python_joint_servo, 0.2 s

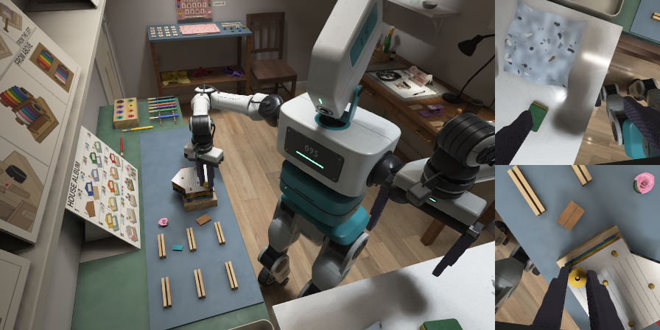R joints 52 76 -44 134 -89 102 32, 313 -308 118, -1 1 -100, 40 -92 -1, 25. L joints 12 135 21 106 -36 103 -153, 287 334 403, 0 0 -100, 0 -100 0, 128. Torso joints 381. Base. Camera 767 374 912, -53 -54 -65, -73 68 3
right.servo_j([0.910, 1.320, -0.769, 2.341, -1.560, 1.787, 0.553])
right.gripper.move(0.025)
left.servo_j([0.204, 2.361, 0.362, 1.856, -0.626, 1.789, -2.670])
left.gripper.move(0.128)
torso.move(0.381)
base.move(0.000, 0.000, 0.000)

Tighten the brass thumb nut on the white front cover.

right.servo_j([0.903, 1.320, -0.763, 2.342, -1.564, 1.787, 1.022])
right.gripper.move(0.000)
